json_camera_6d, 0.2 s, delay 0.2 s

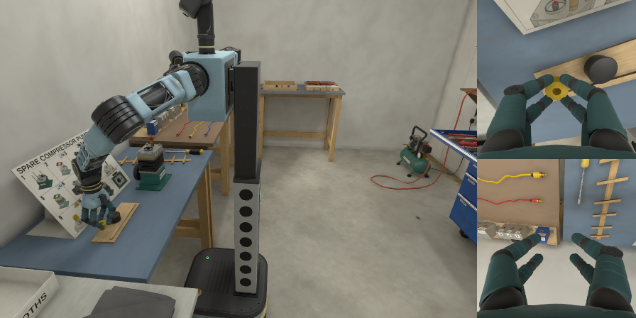R -383 -348 1577, -29 75 59, -14 58 -80, 44, tips 19 -30 131, 19 30 131, -19 30 131, -19 -30 131. L -479 222 983, 0 91 42, 38 -39 84, 8, tips 19 12 131, 19 -12 130, -19 -13 131, -19 14 131. Base. Camera 667, 0 -91 -42
{"right": {"position": [-0.383, -0.348, 1.577], "rotation": [0.946, 0.319, 0.063, -0.142, 0.580, -0.802], "gripper": 0.044, "thumb": [0.019, -0.030, 0.131], "index": [0.019, 0.030, 0.131], "middle": [-0.019, 0.030, 0.131], "ring": [-0.019, -0.030, 0.131]}, "left": {"position": [-0.479, 0.222, 0.983], "rotation": [-0.923, -0.157, 0.350, 0.384, -0.388, 0.838], "gripper": 0.008, "thumb": [0.019, 0.012, 0.131], "index": [0.019, -0.012, 0.130], "middle": [-0.019, -0.013, 0.131], "ring": [-0.019, 0.014, 0.131]}, "base": [0.000, 0.000, 0.000]}

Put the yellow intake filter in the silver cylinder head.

{"right": {"position": [-0.383, -0.348, 1.577], "rotation": [0.946, 0.319, 0.063, -0.142, 0.579, -0.803], "gripper": 0.044, "thumb": [0.019, -0.031, 0.131], "index": [0.019, 0.030, 0.131], "middle": [-0.019, 0.030, 0.131], "ring": [-0.019, -0.030, 0.131]}, "left": {"position": [-0.473, 0.171, 0.996], "rotation": [-0.975, -0.088, 0.203, 0.221, -0.409, 0.885], "gripper": 0.000, "thumb": [0.019, 0.010, 0.129], "index": [0.019, -0.007, 0.129], "middle": [-0.019, -0.007, 0.129], "ring": [-0.019, 0.008, 0.129]}, "base": [0.000, 0.000, 0.000]}
